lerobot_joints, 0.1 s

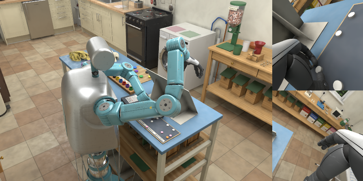R joints 114 38 -55 90 75 -113 44, 489 -231 488, 0 0 -100, 100 0 0, 96, tips 15 -12 123, 21 106 124, 4 106 125. L joints 77 22 -104 105 29 -74 94, 460 37 4, 0 0 -100, -100 9 0, 12, tips 17 -27 106, 17 -66 108, 6 -43 74. Torso joints 369. Base. Camera -134 -1122 1090, 29 79 -55, 94 -35 0
{"right_j1.pos": 113.9, "right_j2.pos": 37.8, "right_j3.pos": -54.8, "right_j4.pos": 89.6, "right_j5.pos": 74.7, "right_j6.pos": -113.1, "right_j7.pos": 44.3, "right_grip.pos": 100, "right_thumb_x.pos": 15.0, "right_thumb_y.pos": -12.0, "right_thumb_z.pos": 123.1, "right_index_x.pos": 21.2, "right_index_y.pos": 105.6, "right_index_z.pos": 124.3, "right_middle_x.pos": 4.0, "right_middle_y.pos": 106.3, "right_middle_z.pos": 125.3, "left_j1.pos": 76.7, "left_j2.pos": 21.9, "left_j3.pos": -104.4, "left_j4.pos": 105.0, "left_j5.pos": 29.1, "left_j6.pos": -73.8, "left_j7.pos": 94.3, "left_grip.pos": 13, "left_thumb_x.pos": 17.3, "left_thumb_y.pos": -27.4, "left_thumb_z.pos": 106.1, "left_index_x.pos": 17.3, "left_index_y.pos": -65.9, "left_index_z.pos": 107.8, "left_middle_x.pos": 6.1, "left_middle_y.pos": -43.4, "left_middle_z.pos": 74.3, "t1.pos": 369.1, "forward.pos": 0.0, "left.pos": 0.0, "turn_left.pos": 0.0}

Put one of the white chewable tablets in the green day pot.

{"right_j1.pos": 113.9, "right_j2.pos": 37.8, "right_j3.pos": -54.8, "right_j4.pos": 89.6, "right_j5.pos": 74.7, "right_j6.pos": -113.1, "right_j7.pos": 44.3, "right_grip.pos": 100, "right_thumb_x.pos": 15.0, "right_thumb_y.pos": -12.0, "right_thumb_z.pos": 123.1, "right_index_x.pos": 21.2, "right_index_y.pos": 105.6, "right_index_z.pos": 124.3, "right_middle_x.pos": 4.0, "right_middle_y.pos": 106.3, "right_middle_z.pos": 125.3, "left_j1.pos": 76.6, "left_j2.pos": 21.8, "left_j3.pos": -104.4, "left_j4.pos": 105.1, "left_j5.pos": 29.0, "left_j6.pos": -74.0, "left_j7.pos": 94.4, "left_grip.pos": 10, "left_thumb_x.pos": 17.3, "left_thumb_y.pos": -30.4, "left_thumb_z.pos": 106.1, "left_index_x.pos": 17.3, "left_index_y.pos": -63.0, "left_index_z.pos": 107.8, "left_middle_x.pos": 6.0, "left_middle_y.pos": -43.8, "left_middle_z.pos": 73.7, "t1.pos": 369.0, "forward.pos": 0.0, "left.pos": 0.0, "turn_left.pos": 0.0}
